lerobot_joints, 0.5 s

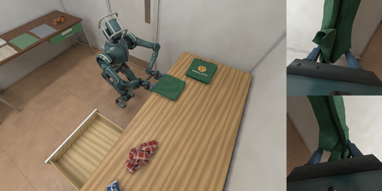R joints 77 18 -124 99 -21 -91 35, 558 -64 773, 100 1 -1, 1 -1 100, 73. L joints 75 29 -123 102 -28 -87 34, 563 131 774, 100 2 1, 1 1 -100, 74. Torso joints 257. Base. Camera 970 -837 1902, -34 46 -82, 83 55 -4
{"right_j1.pos": 76.7, "right_j2.pos": 18.0, "right_j3.pos": -124.5, "right_j4.pos": 98.8, "right_j5.pos": -21.1, "right_j6.pos": -90.7, "right_j7.pos": 35.4, "right_grip.pos": 67, "left_j1.pos": 75.2, "left_j2.pos": 29.5, "left_j3.pos": -122.9, "left_j4.pos": 102.4, "left_j5.pos": -28.1, "left_j6.pos": -86.8, "left_j7.pos": 34.3, "left_grip.pos": 68, "t1.pos": 256.9, "forward.pos": 0.0, "left.pos": 0.0, "turn_left.pos": 0.0}

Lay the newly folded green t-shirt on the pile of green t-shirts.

{"right_j1.pos": 77.3, "right_j2.pos": 18.7, "right_j3.pos": -123.9, "right_j4.pos": 100.7, "right_j5.pos": -20.6, "right_j6.pos": -91.4, "right_j7.pos": 34.5, "right_grip.pos": 50, "left_j1.pos": 76.0, "left_j2.pos": 30.4, "left_j3.pos": -122.5, "left_j4.pos": 104.6, "left_j5.pos": -27.8, "left_j6.pos": -87.1, "left_j7.pos": 33.3, "left_grip.pos": 51, "t1.pos": 256.8, "forward.pos": 0.0, "left.pos": 0.0, "turn_left.pos": 0.0}
